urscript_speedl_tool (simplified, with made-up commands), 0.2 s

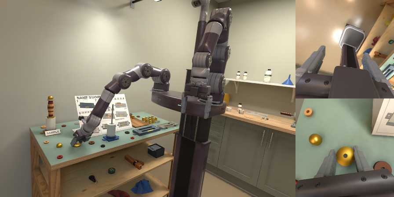R -388 483 952, -54 78 33, 52 0 86, 44. L 222 170 708, 1 100 1, -81 0 59, 94. Base. Camera 1363, 2 18 98, 100 -10 0

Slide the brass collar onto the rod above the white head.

right: speedl(in_tool([0.018, 0.006, -0.023, -0.02, 0.00, -0.01]), a=5)
right: rq_move(165)
left: speedl(in_tool([0.000, 0.000, 0.000, 0.00, 0.00, 0.00]), a=5)
left: rq_move(0)
set_base([0.000, 0.000, 0.00])
